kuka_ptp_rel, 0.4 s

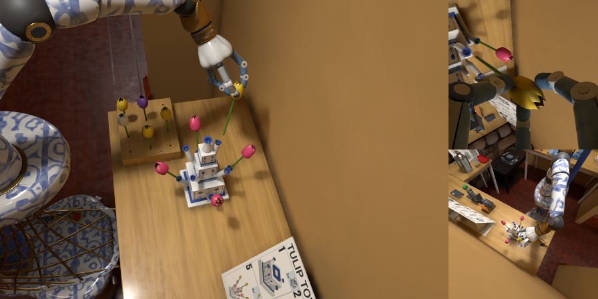R joints -11 39 13 72 -52 62 78, 696 56 1111, 44 -47 -76, 66 -41 63, 31, tips 0 -22 146, 21 12 147, -22 13 147. Torso joints 583. Base. Camera 478 -503 1794, 19 48 -86, 97 -22 9

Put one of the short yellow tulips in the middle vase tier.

PTP_REL {A1 0.05, A2 0.01, A3 -0.40, A4 1.07, A5 -0.44, A6 -0.83, A7 0.57}
GRIP(16.1)
